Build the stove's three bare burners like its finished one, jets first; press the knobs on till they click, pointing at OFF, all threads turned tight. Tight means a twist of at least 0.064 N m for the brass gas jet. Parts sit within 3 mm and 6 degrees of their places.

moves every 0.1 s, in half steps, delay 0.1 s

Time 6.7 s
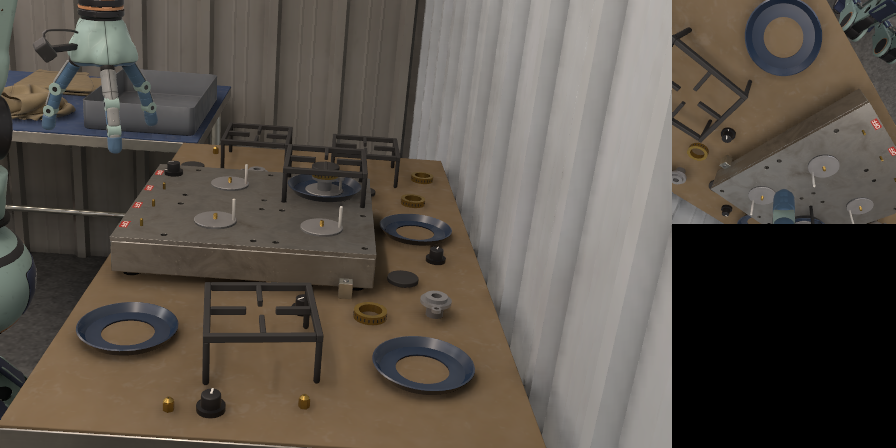C522 R426581521500600500461500592142t500418647i571541647m429541647e369516588

hold
R500506500
R500520500e500520500
R500536500e502538501
R498546499e502546501
R498548499e502542501
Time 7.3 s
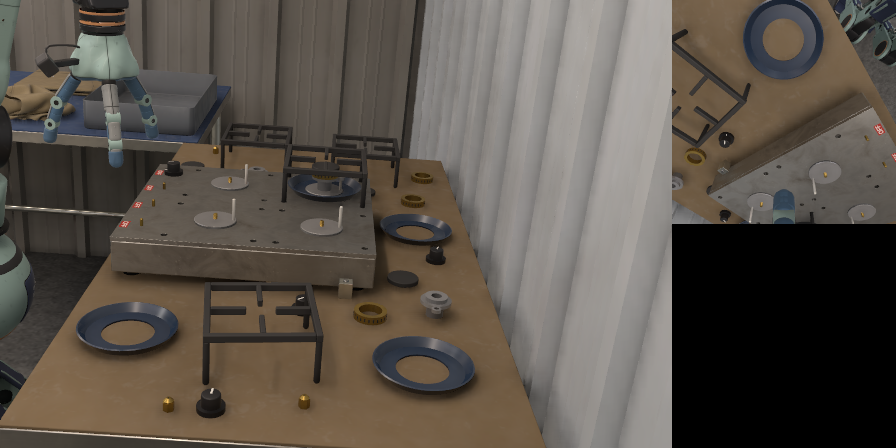C522 R426587521500600500461500592142t500418647i571541647m429541647e370520588

R502546501e502540501
R502538501e502538501
R500526500e501538503
Re502524501
hold
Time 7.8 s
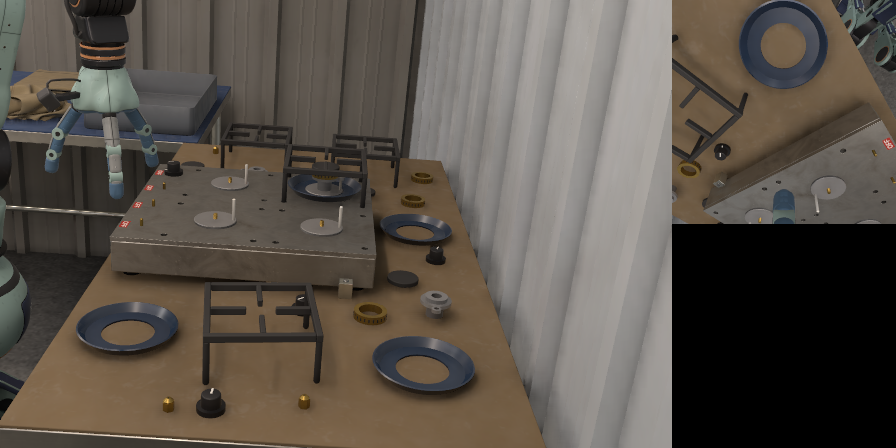C522 R426597521500600500461500592142t500418647i571541647m429541647e370531589

hold
hold
hold
B500500499
R500502500 B501503490
B504508476
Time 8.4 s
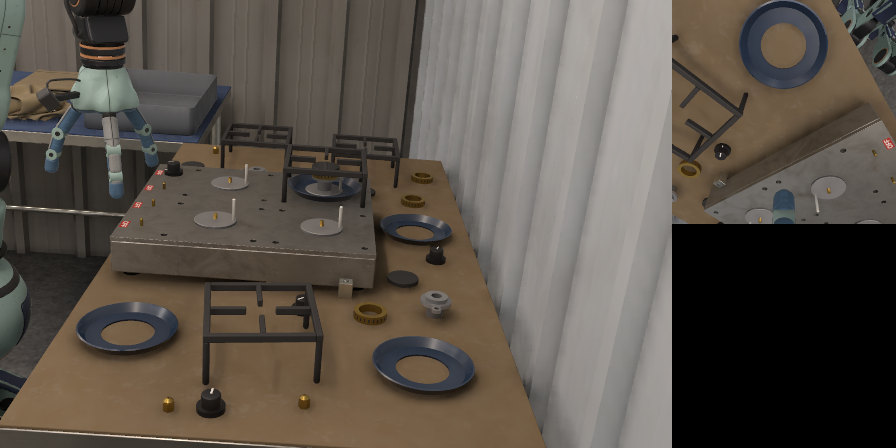C522 R426597521500600500461500592142t500418647i571541647m429541647e370532589

B507512460
B509516447
B511519438
B512520433
B512520432
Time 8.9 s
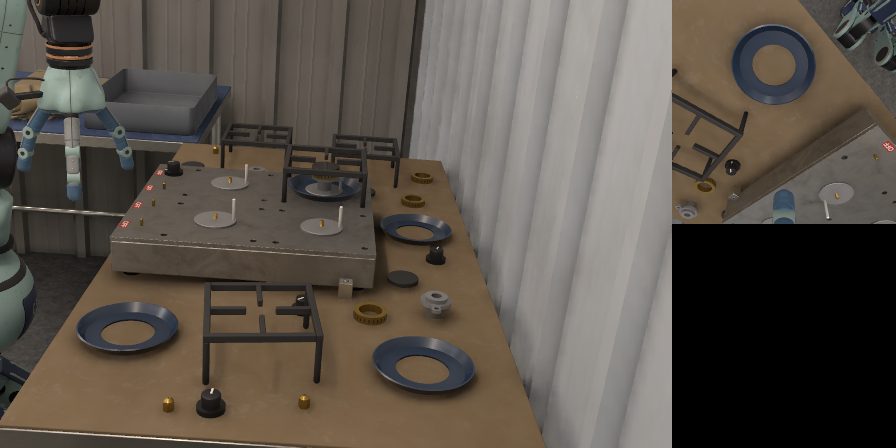C522 R413597518500600500476500597142t500418647i571541647m429541647e369532594

B511519436
B509517444
B507513455
B505509468
B502504485
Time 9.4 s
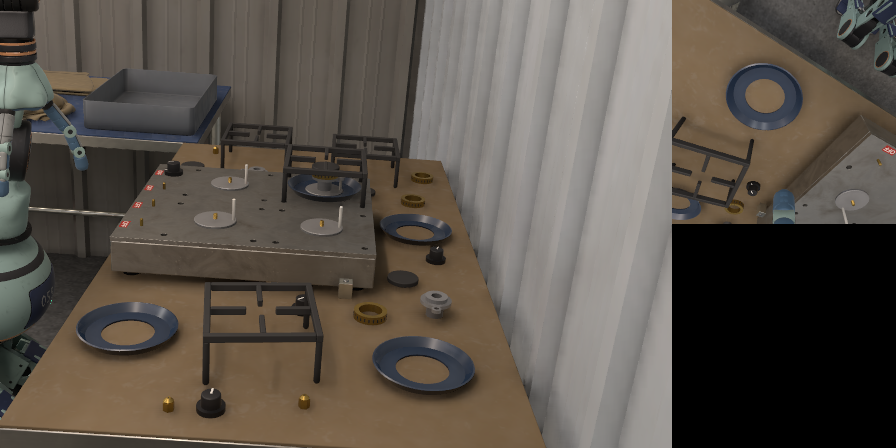C522 R395597518500600500499500600142t500418647i571541647m429541647e370532601

hold
hold
hold
hold
hold
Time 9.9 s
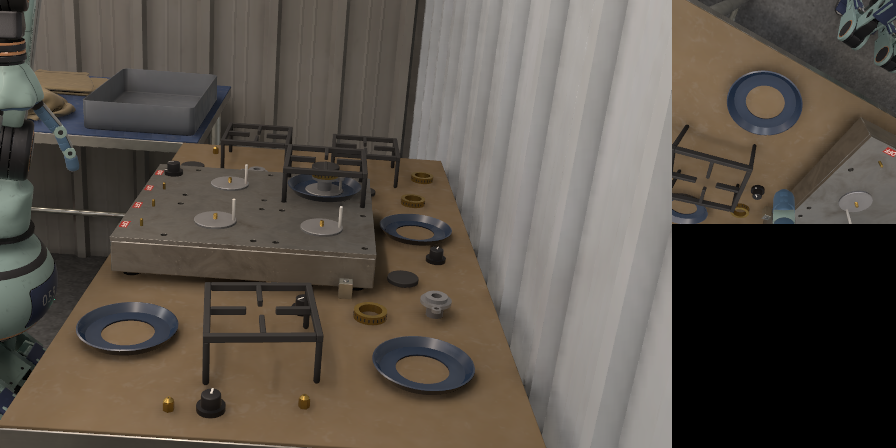C522 R393597518500600500501500600142t500418647i571541647m429541647e370532602

hold
R501496498t500508500i493496500m507496500
R504492497500502500500t500512500i490494500m510494500
R507486495500506500500t500511500i491495500m509495500
R515484490500510500500t500508499i491495499m509495499
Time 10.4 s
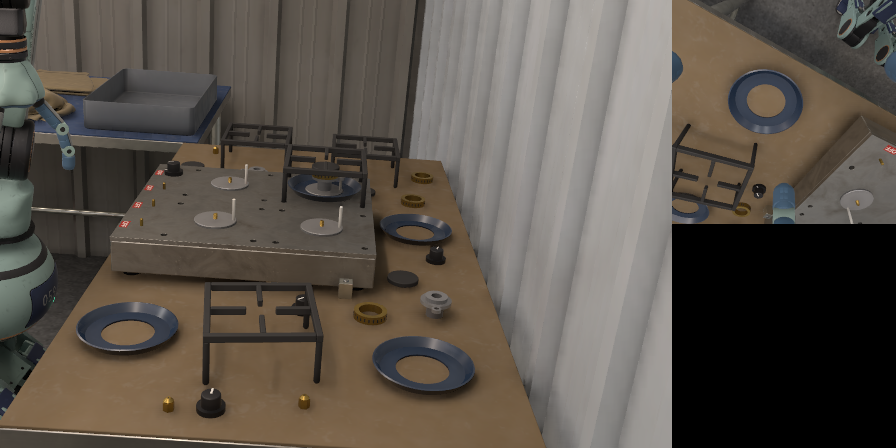C522 R394595518500600500503500600128t500428647i562536647m438536647e370532602

R525490484501516498500t500506500i491495500m509495500
R535498478501522498500t500505500i491495500m509495500
R545508473499530497500t500506500i490494500m510494500
R551516467499534497500t500507500i490494500m510494500
R556526462499536497500t500508500i490494500m510494500
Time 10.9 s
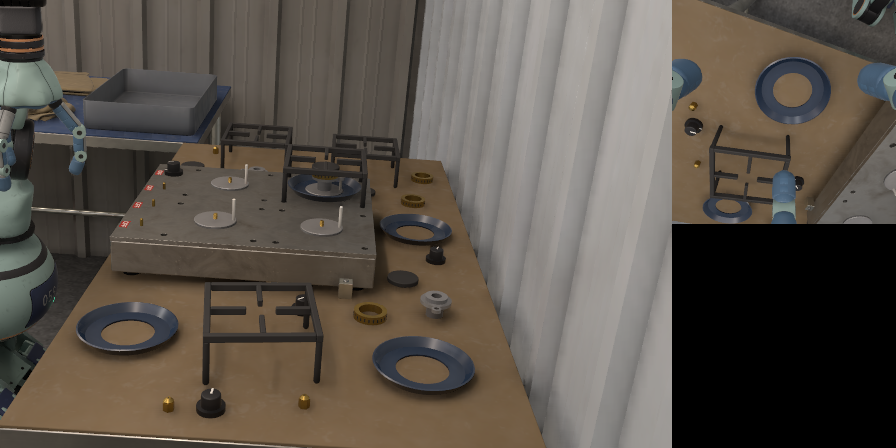C522 R401594513501600500520500598103t500437647i550529647m450529647e372534595

R558534462501538498500t500508500i490494500m510494500
R560540463501540498500t500508500i490494500m510494500
R560544463499540497500t500508500i489494500m511494500
R559546464500538496500t500508500i489494500m511494500
R558548462500538496500t500512500i490494500m510494500
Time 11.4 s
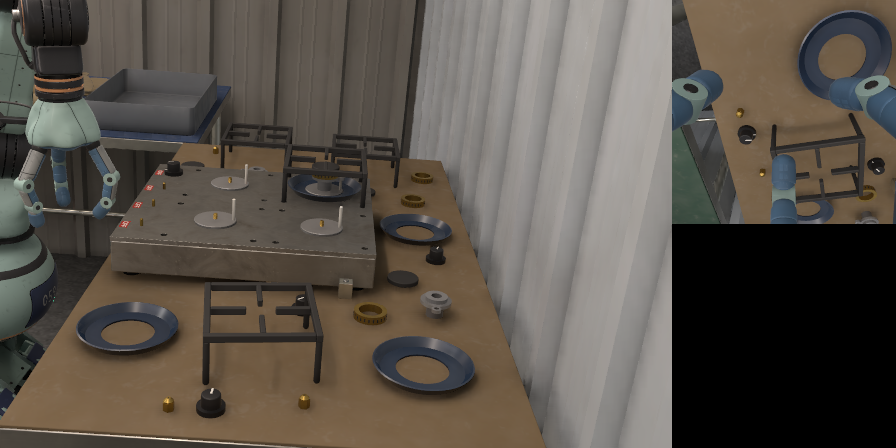C522 R419605501502600500557499582067t500451647i533519647m467519647e380541582

R559548460499540497500t500512500i495497500m505497500
R560546463499540497500t500512500i496498500m504498500
R560546463502538497500t500506500
R557546463502538497500t500508497i487493495m513493495
R556548462500538496500t500505500i499499500m501499500
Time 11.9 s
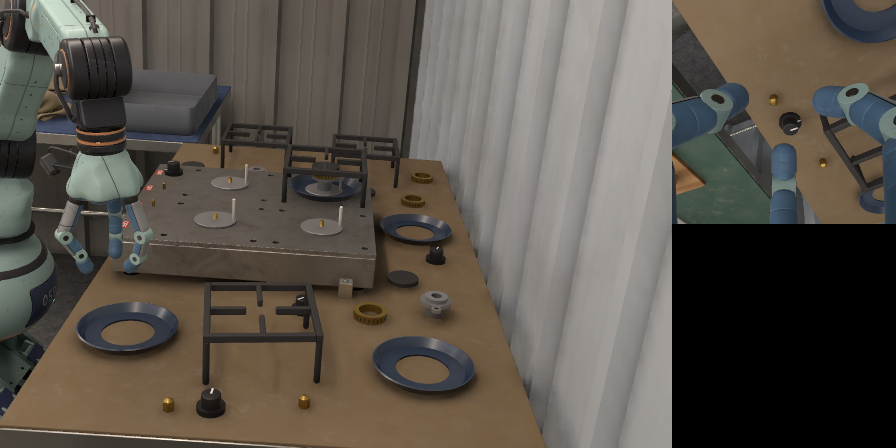C522 R436618490504600500583496555043t500467647i524514647m476514647e389554568

R557548463500538496500t500509498i491495496m509495496
R554548466501536498500t500516494i483490491m517490491
R548548467501532498500t500499501i505503502m495503502
R540548474501524498500
R529548482499520497500
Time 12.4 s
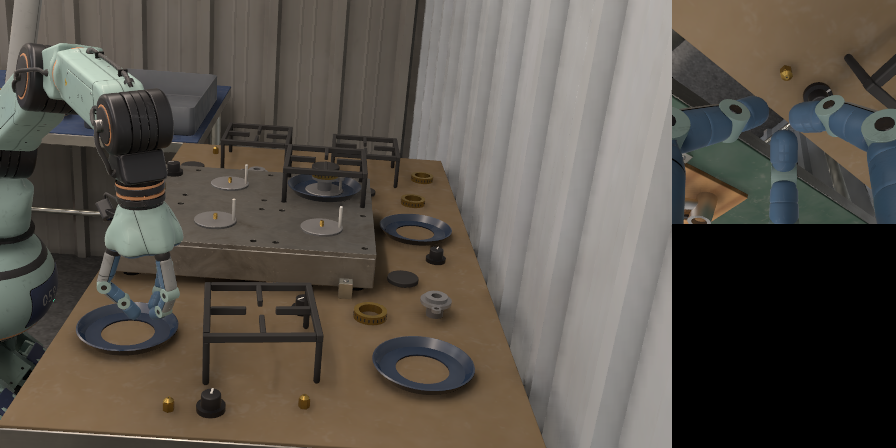C522 R450631481506600499597495525022t500477644i515509644m485509644e398573555

R519546487499514497500
R511544492501506498500i502501500m498501500
R507546495501502498500
R503544499
R500540500
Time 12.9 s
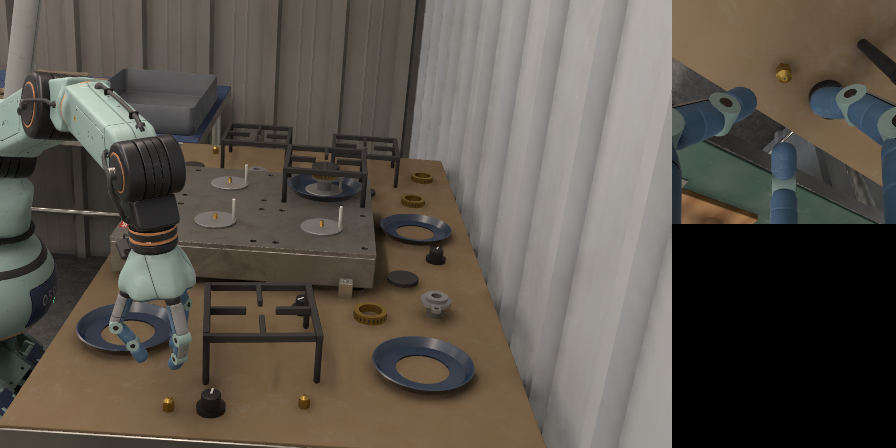C522 R454644478507600500598493516040t500472647i524514647m476514647e401582551

R500534500
R500526500
R500518500
R500510500
R500504500
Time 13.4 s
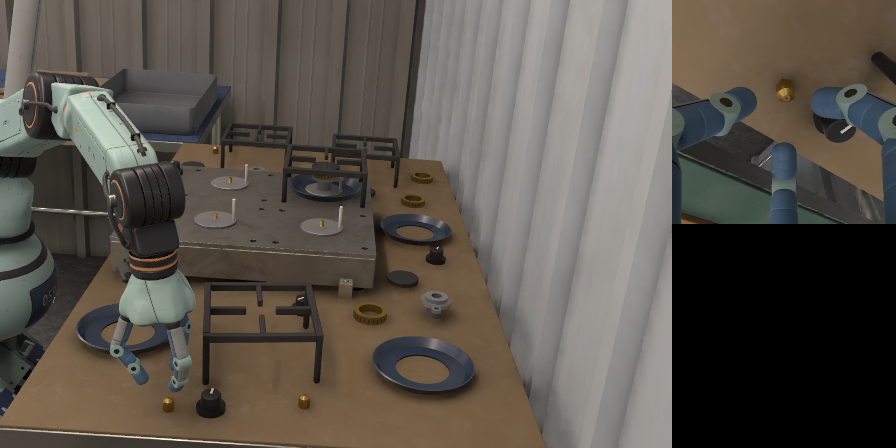C522 R454652478507600500598493517040t500472647i524514647m476514647e401583551

hold
hold
R502508501500534504500
R503516502502568508500
R505520503504578509500
R505520503505572507500
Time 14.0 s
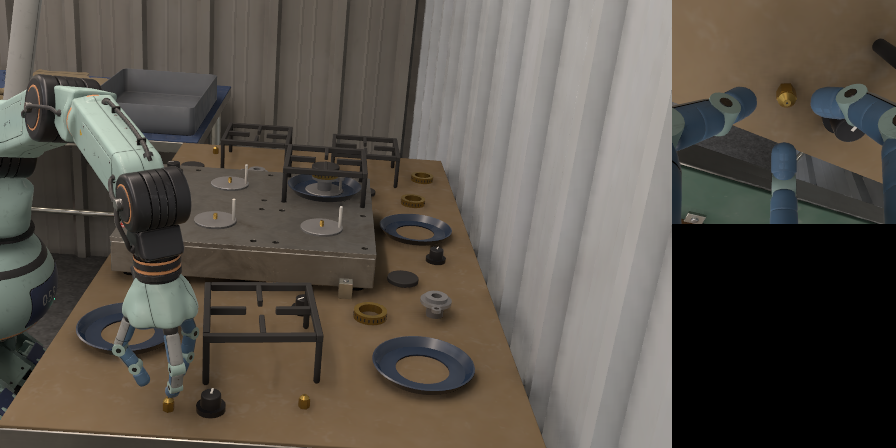C522 R454654479504600499600496491040t500472647i524514647m476514647e403584551

R503526502502546505500
R500532500
R500526500
R500516500
hold
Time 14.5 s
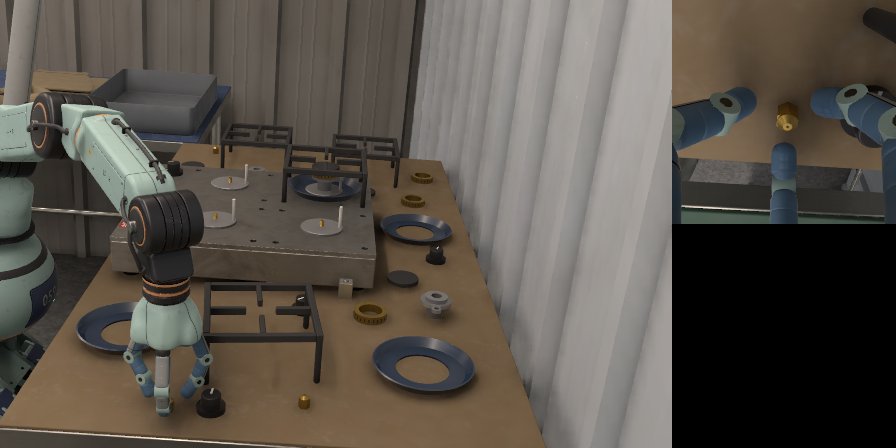C522 R455661479500600500590500457040t500472647i524514647m476514647e405590550

R500502500
hold
hold
Rt500505500i496497500m504498500
hold
Rt500505500i496498500m504497500
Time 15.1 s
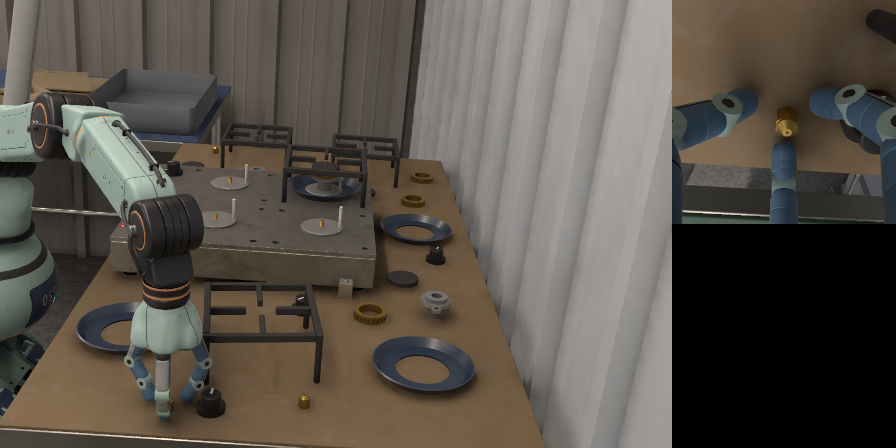C522 R455662479500600500591500458035t500474647i522513647m478513647e405590550

Rt500505500i495498500m504497500
Rt500505500i496498500m504497500
Rt500505500i496497500m505498500
Rt500505500i496497500m505498500
Rt500505500i496497500m505498500
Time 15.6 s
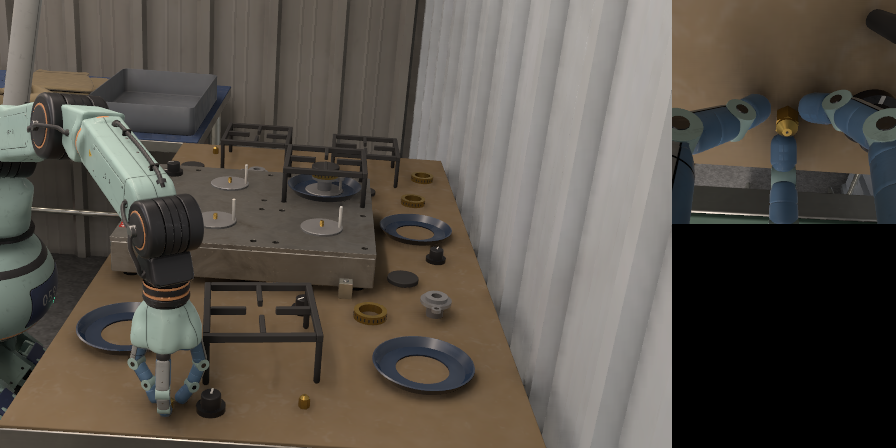C522 R455662479500600500591500458021t500482647i516509647m484509647e405590550

Rt500505500i495498500m505497500
Rt500505500i495498500m505497500
Rt500505500i499500500m500500499
Rt500503498i495497497m505497497
Rt500507495i488493493m512493493
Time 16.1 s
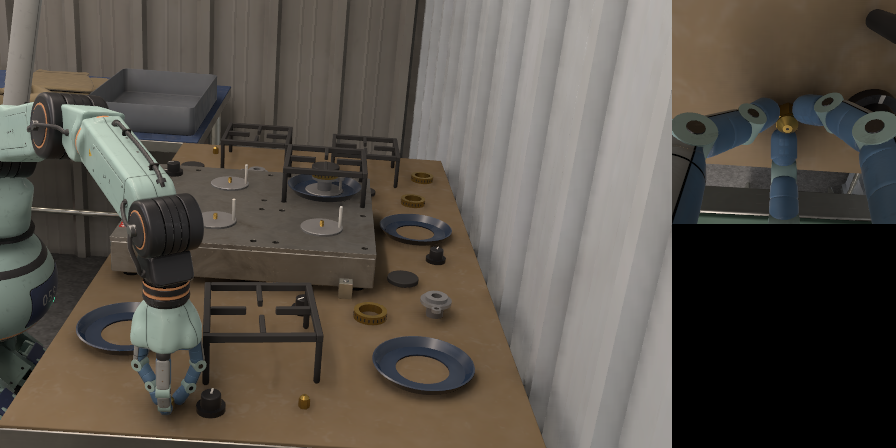C522 R455662479500600500591500458012t500488647i514508648m486508647e405590550

Rt500511493i483490489m518490489
Ri483491490m518491490
hold
Rm518493490
hold
hold
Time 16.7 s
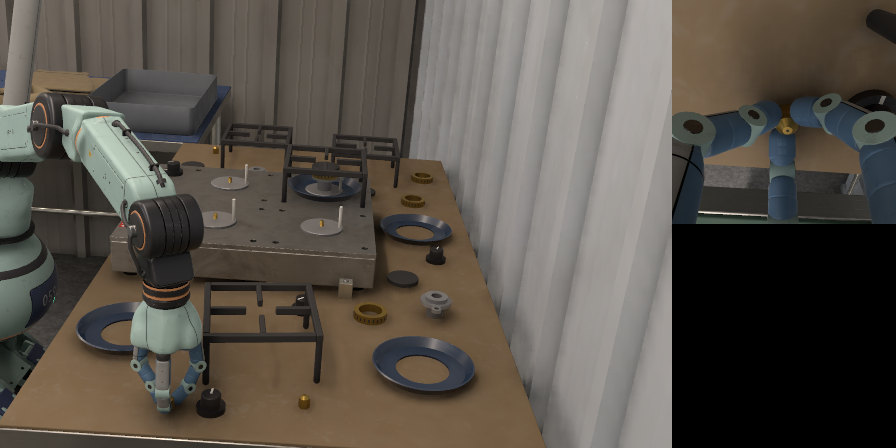C522 R455662479500600500591500458009t500489646i512506646m488506646e405590550

R500486500
R500468500
R500436504500496500500
R500410516500488500500
R499396547500468500500
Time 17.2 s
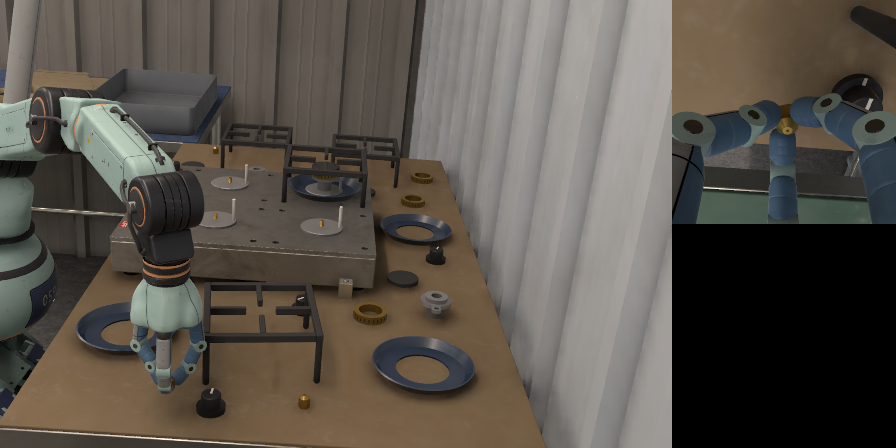C522 R455651480500600499592500460009t500489646i512506646m488506646e404588551

R497394579500444500500
R498408606499424502500
R497428627499410502500
R498460634501404503500i483491490m518494490
R497486636500402504500
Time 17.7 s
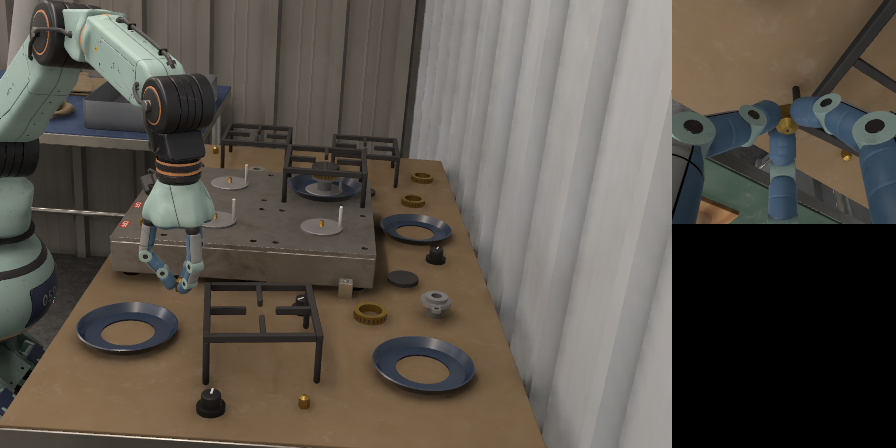C522 R454628506501600498597500524009t500489646i512506646m488506646e400559571

R497498636500402504500
R498500639500402504500
R498500634500402504500
R499500632503402504500
R498500634503402504500
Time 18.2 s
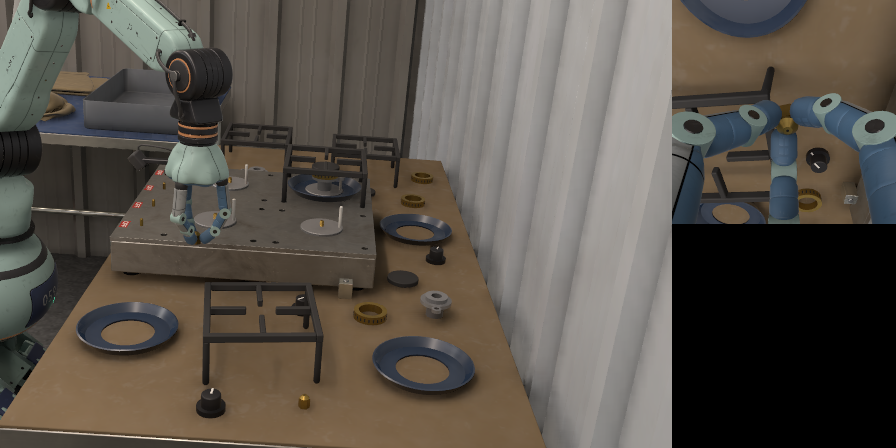C522 R454627544499600496538504592009t500489646i512506646m488507646e391541597

R497500636500402504500
R497498636500402504500
R498498634502404505500
R498500630503408506500
R499506616503416506500
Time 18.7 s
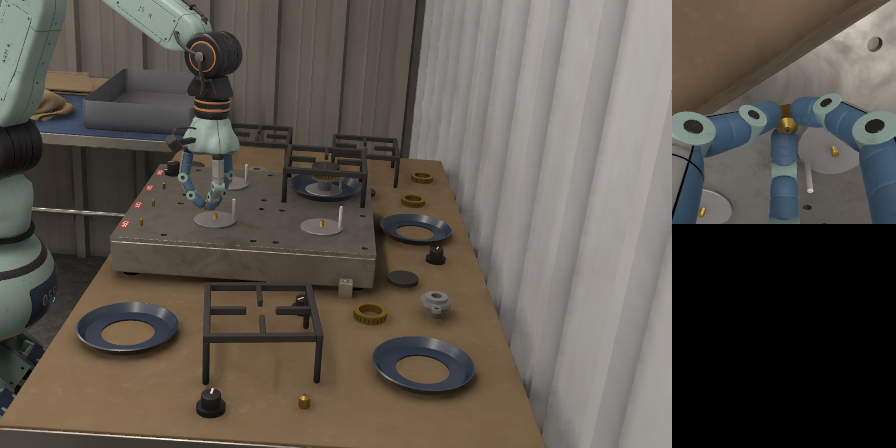C522 R454627581499600494448504585009t500489646i512506646m488507646e379533612

R499520587503436504500
R499532555502460501500
R500532528502480501500
R501524510
R502512501
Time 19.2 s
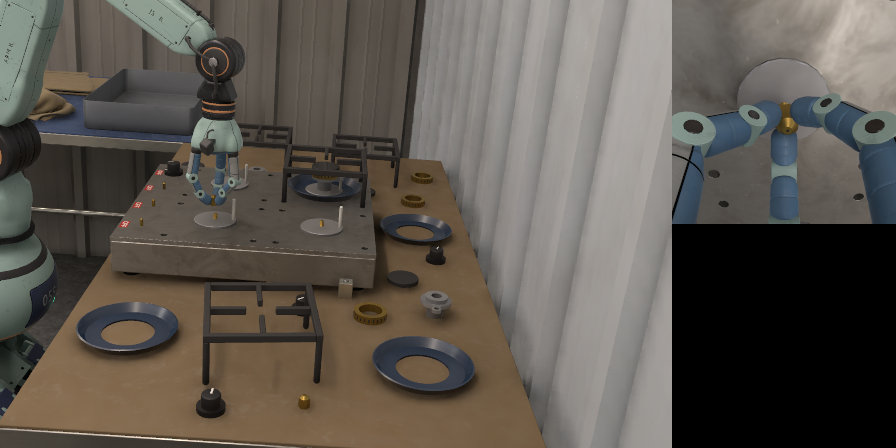C522 R454633598498600494417502555009t500489646i512506646m488507646e377532616

R501504498
hold
hold
hold
R501504503
R502506508
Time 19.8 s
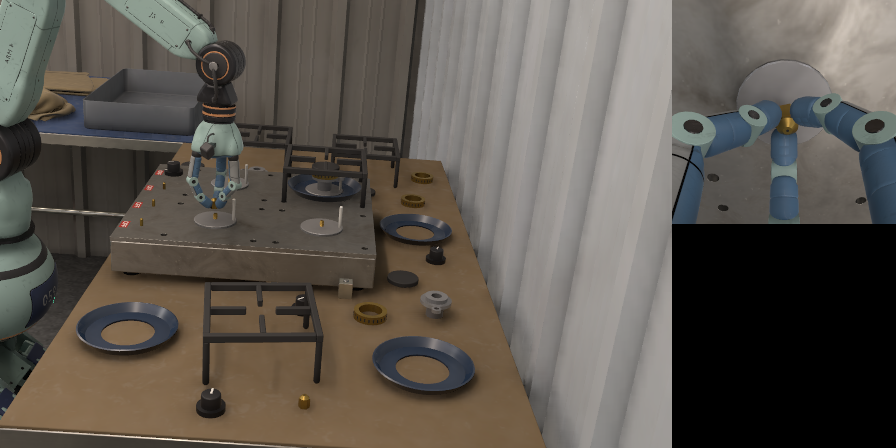C522 R454634598498600495417502556009t500489646i512506646m488507646e378533616

R502508508
R500508504
R500510500
R500510500i482492490m518494490
R500510500
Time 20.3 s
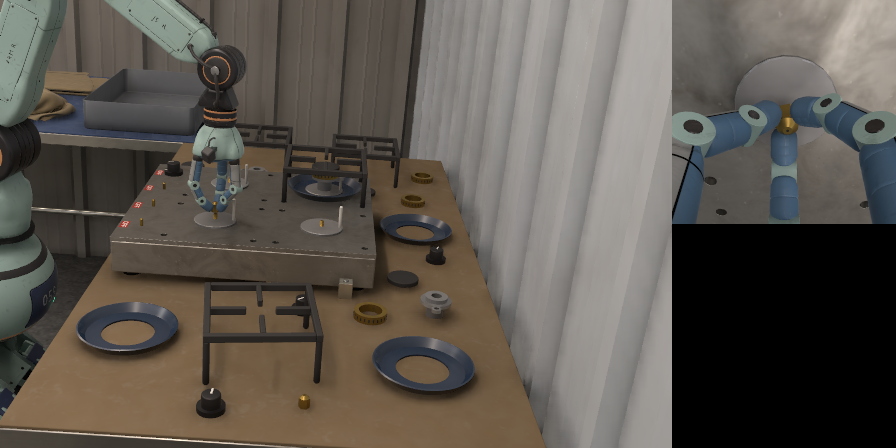C522 R454637599498600495417501556009t500489646i512506646m488507646e379533616

R500508500
R500508500
R500500500
hold
hold
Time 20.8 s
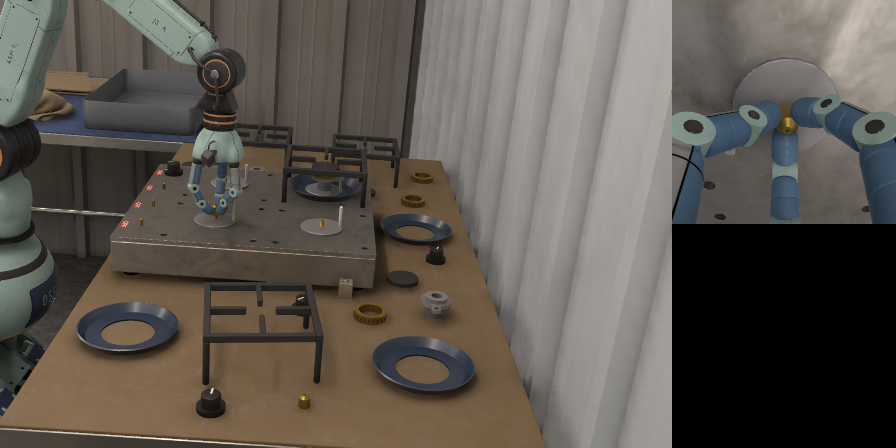C522 R454638599498600495417501556009t500489646i512507646m489507646e380533616

hold
hold
hold
R500500500500506500500
R501500498500538500500
R499500497500570500500
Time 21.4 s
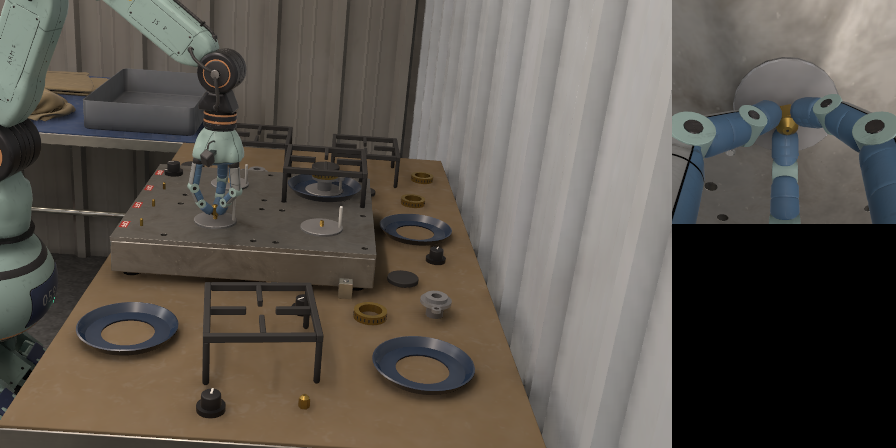C522 R454638599498600495420502560009t500489646i512507646m489507646e380533616

R499500497500586500500
R499500497500590500500
R497500498500582500500
R498500499500568500500
R500500500502540501500
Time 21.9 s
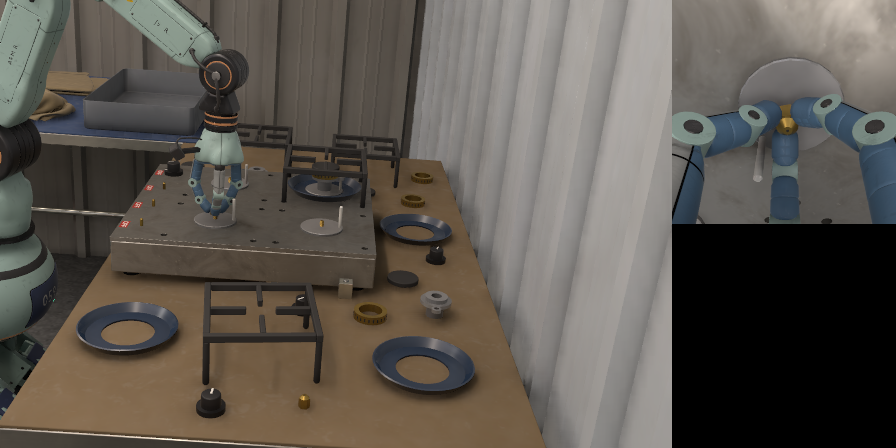C522 R453638599495600498486502599009t500489646i512507646m489507646e381534615

hold
hold
Rt500495499i501501499m499501499
Ri503502500m497502500
Rt500495499i504502500m497502500
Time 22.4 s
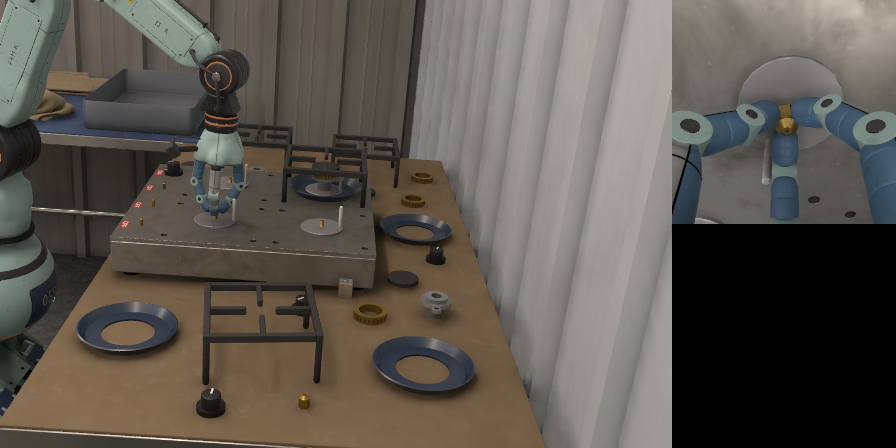C522 R453638599495600499497501600012t500487645i512507646m488508646e382534615

Rt500494500i504502499m496502499
Rt500496501i505503500m495502500
Ri506504501m494503501
Rt500500501i507504502m493504502
Ri507504502m493504502
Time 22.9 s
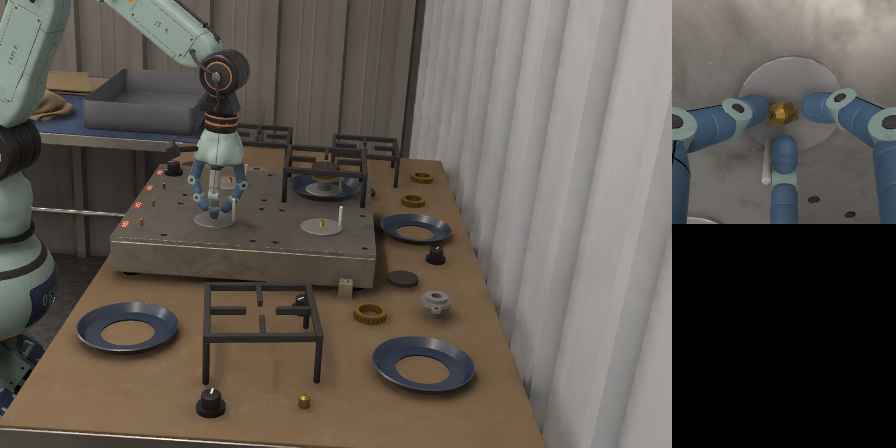C522 R454638599495600499497501600026t500480645i519511646m481511646e382534615

Ri507504501m493504501
Ri506504501m494504501
Ri506503500m494504500
Ri506503500m494504500
R499502502i506503500m494503500
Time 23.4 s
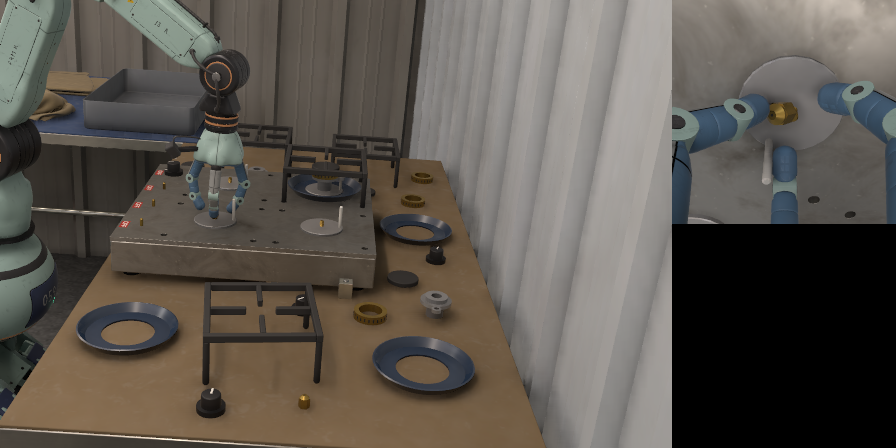C522 R454638599495600499497501600041t500481646i529517648m472517648e382534615

R498506512501500494500i507504500m493504500
R498510524501508489500i507504500m493504500
R501506519502548492500i507504500m493504500
R506502506501588498500i507504500m493504500
R508500498500606500500t500499501i506504500m493503500
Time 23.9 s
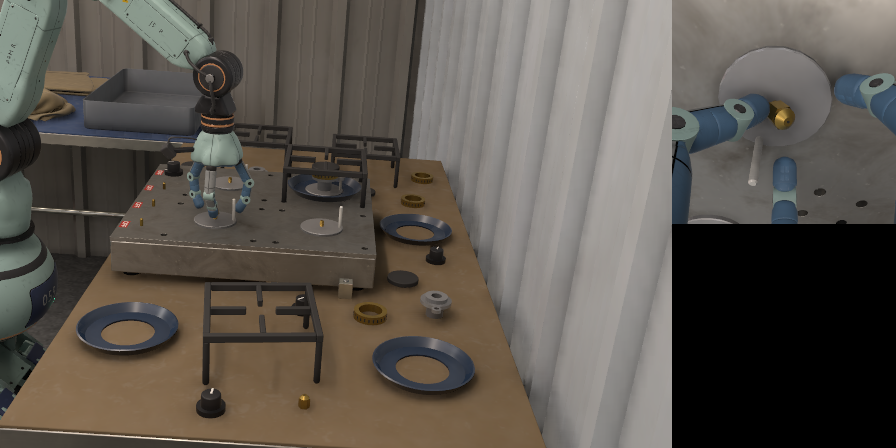C522 R454639602500600500522500598056t500481646i539522648m462523648e379533616

R509500496500610500500i506504499m493503499
R507500495500610500500i506503499m494503499
R506500494500610500500i505503499m495503499
R507500492500612500500t500499499
R505500491500610500500
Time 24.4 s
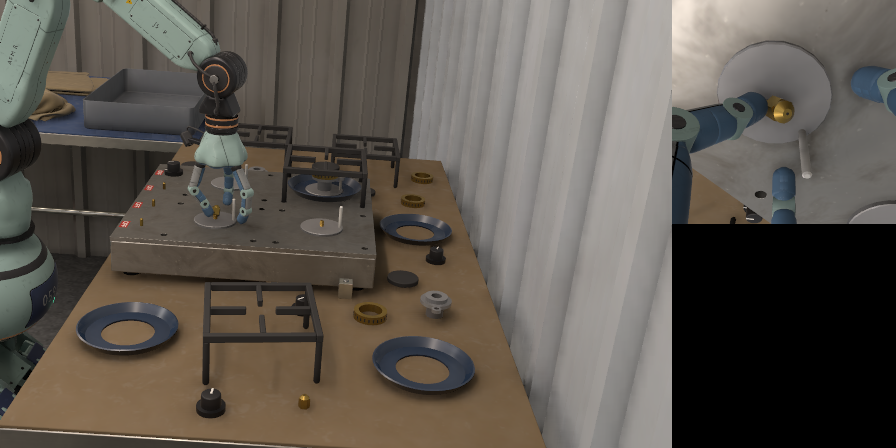C522 R456639601500600500596500530070t500479647i547527647m453527647e381534615

R503502490500608500500
R502502492500610500500t500502499
R500500491500610500500t500505499
R499500490500610500500t500507499
R499502490500610500500t500508499
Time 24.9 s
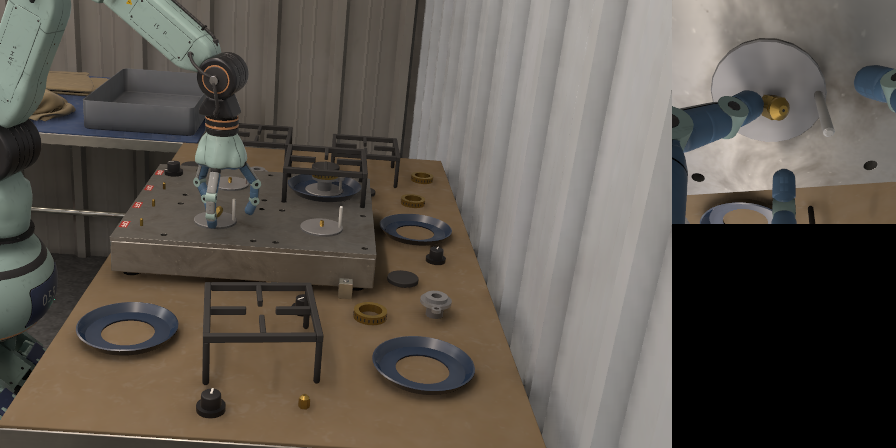C522 R456639598500600500574500432074t500477647i548528647m452528647e382534615

R499504490498612499500
R495504488498612499500t500509498
R493504487498610499500t500511497
R490504490500610500500t500511496
R487502495500602500500t500504497
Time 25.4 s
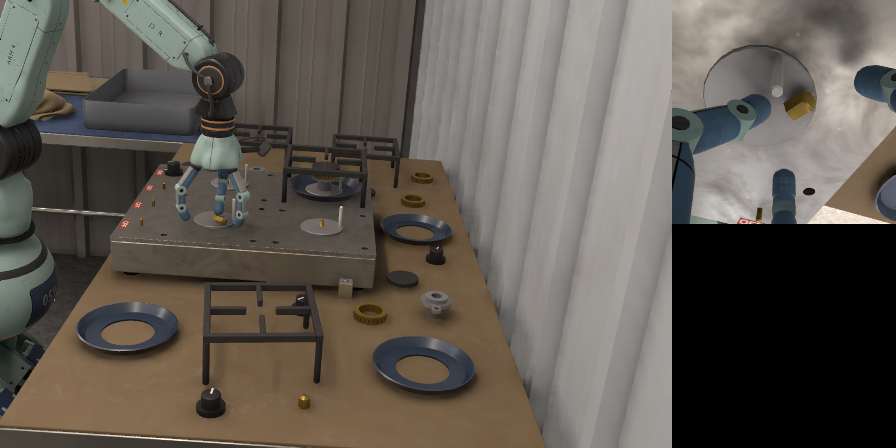C522 R454639596500600500478500402070t500482647i548528647m452528647e381534614

R490502497499564502500t500501498
R496500500499522502500t500494501
Rt500494502
Rt500493503
R503500504498490499500t500496502
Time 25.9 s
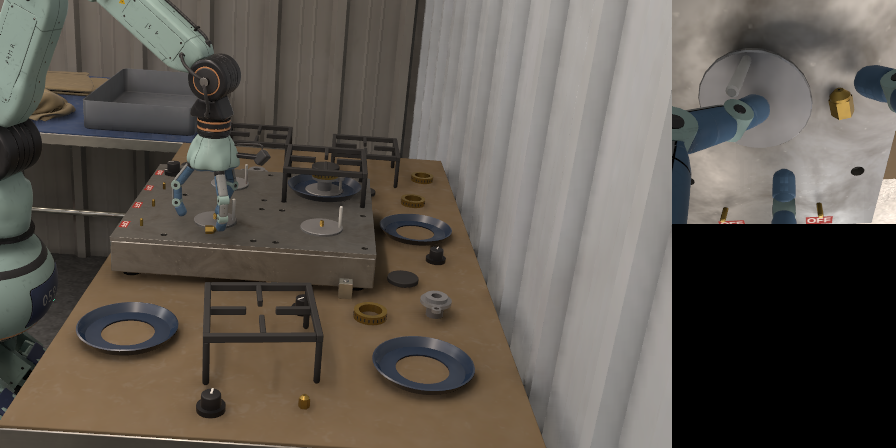C522 R453640596499600500442500419071t500480646i548528647m452528647e380533614

R512500516498450499500t500499501
R518500529500408500500t500501500
R511500525502390501500
R499500513501388498500
R492500507501386498500
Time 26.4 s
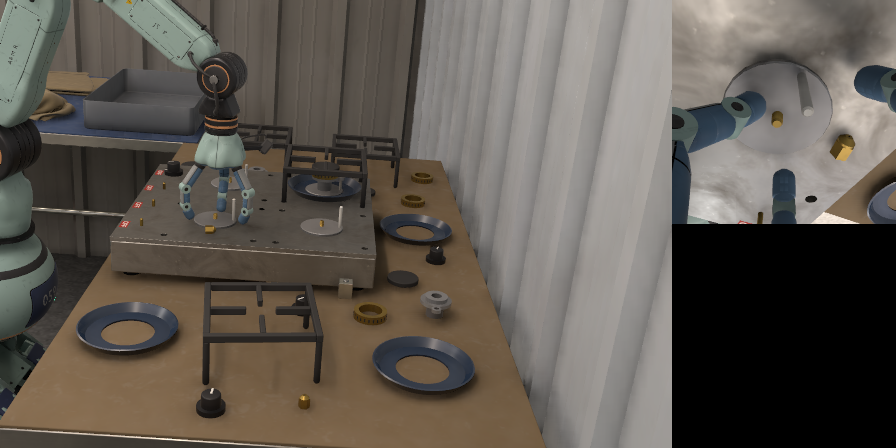C522 R455640601500600500508500400072t500478647i548528647m452528647e381534615

R489500503500386500500
R490500497500386500500
R491500495500386500500
R495500493500388500500
R498500492500386500500
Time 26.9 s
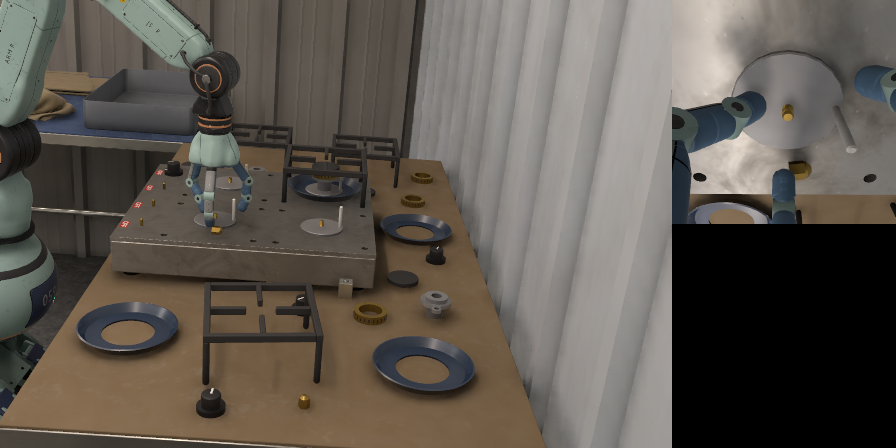C522 R453639601501600500592499460072t500478647i548528647m452528647e379533615

R500500491500386500500
R503500490499386502500
R507500492499386502500
R509500496500386500500
R509500500500386500500
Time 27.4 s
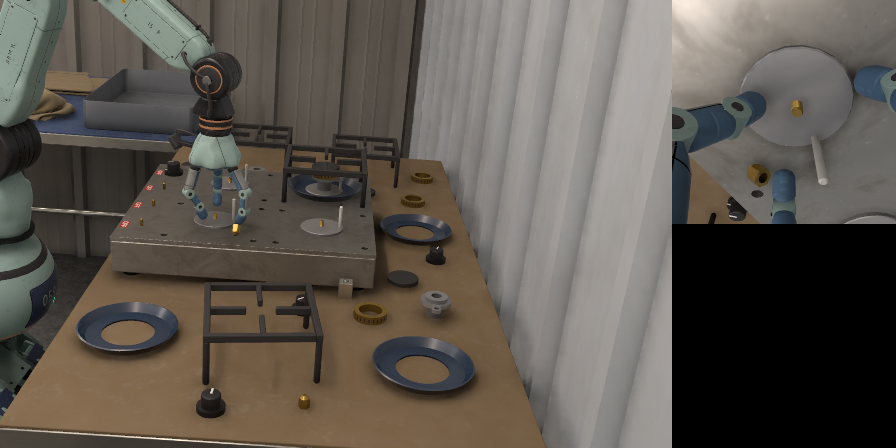C522 R453639598500600500584500554072t500478647i548528647m452528647e380533615

R508500502500388500500
R509500505501386498500
R509500508501386498500
R506500510500384500500
R502500513500396500500
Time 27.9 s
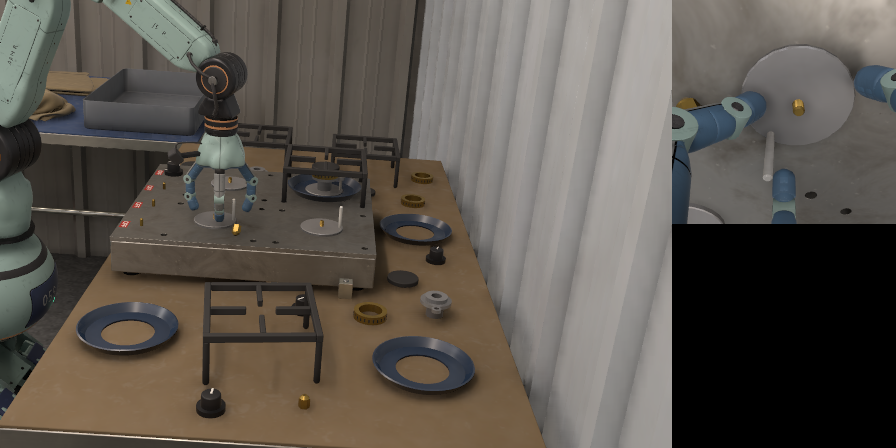C522 R456639600500600501480499598072t500478647i548528647m452528647e381534615

R489500519500436500500
R478500522498486499500
R489500512498544499500
R504500500500592500500
R512500495502612501500
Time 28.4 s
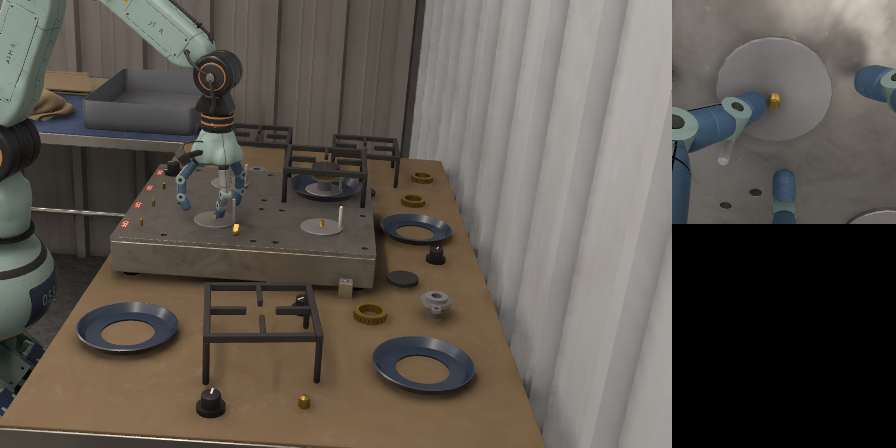C522 R454639603500600499465501594072t500478647i548528647m452528647e379533616

R510500494502614501500
R508500493500614500500
R508500491500614500500
R506500490500616500500
R503500490500614500500
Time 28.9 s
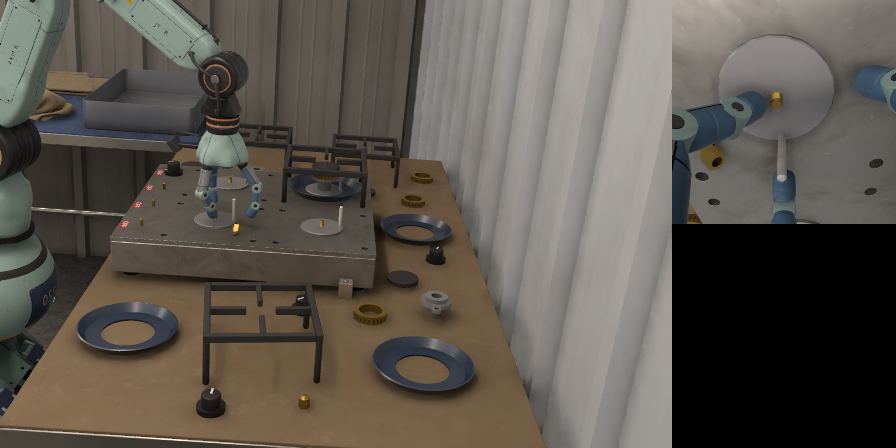C522 R456639601500600500567500574072t500478647i548528647m452528647e381534615

R499500493500612500500
R499500493500614500500
R500500491499616502500
R500502491499614502500
R498502492500614500500
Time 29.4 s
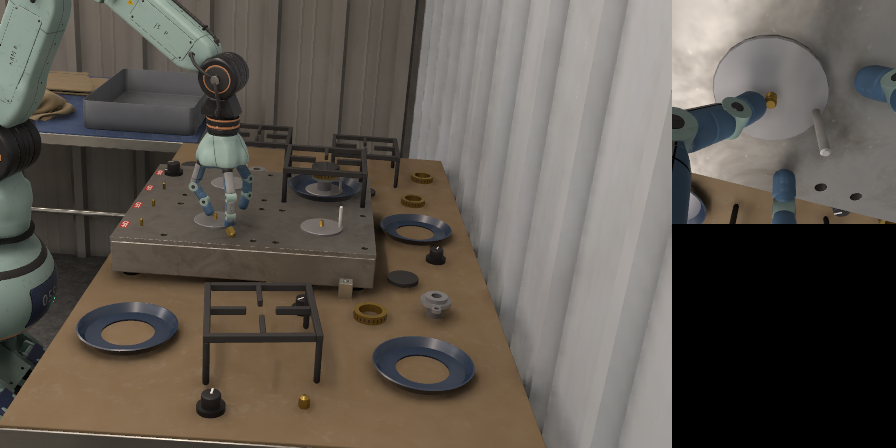C522 R456639599500600500597500474072t500478647i548528647m452528647e382534615

R495500493500612500500t500501499
R495500493500614500500t500502499
R497500494500614500500t500503498
R495500493500614500500t500504498
R492502493500612500500
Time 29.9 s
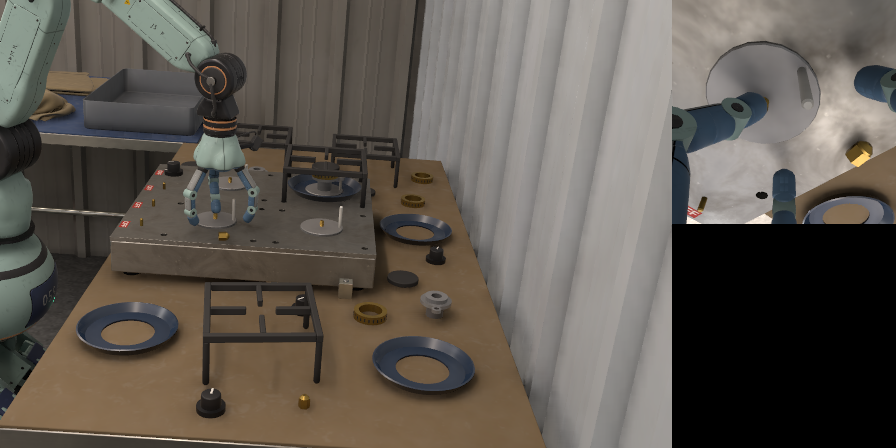C522 R455639597500600500532500405072t500479646i548528647m452528647e381534614

R490502494500612500500t500502501
R489500496499608502500t500500502
R492500498499566502500t500499502
Rt500496502
Rt500495501
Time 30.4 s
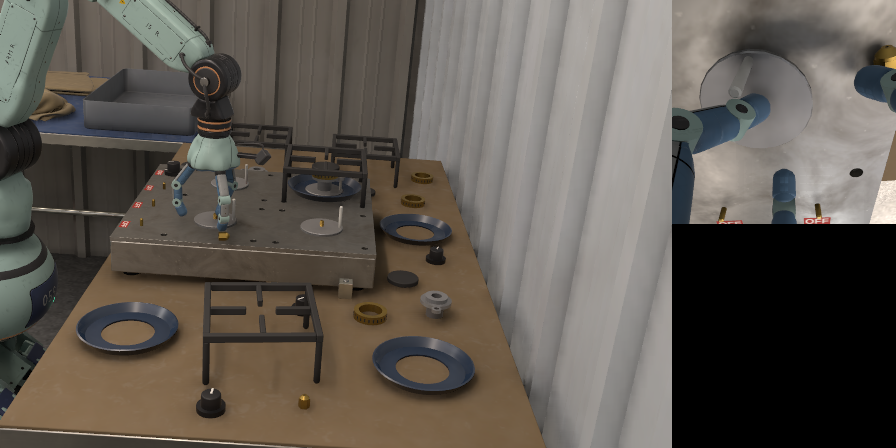C522 R453640596500600500442500418071t500481647i548528647m452528647e380533614

Rt500494500
R503500504500492500500t500496498
R511500518500452500500t500501499
R520500530500408500500t500503500
R511500525500390500500t500503500
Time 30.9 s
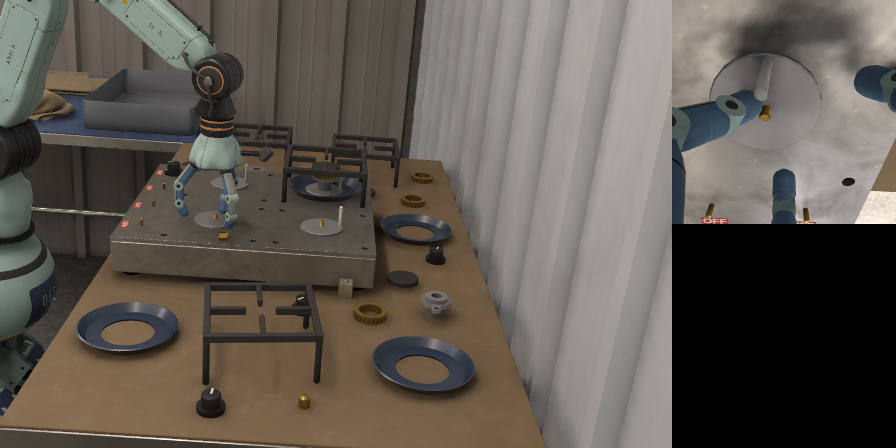C522 R454640598499600500465500406074t500476647i548528647m452528647e380534615

R498500512501386498500t500502500
R490500506501386498500
R490500501501386498500
R492500498500386500500
R493500496500386500500
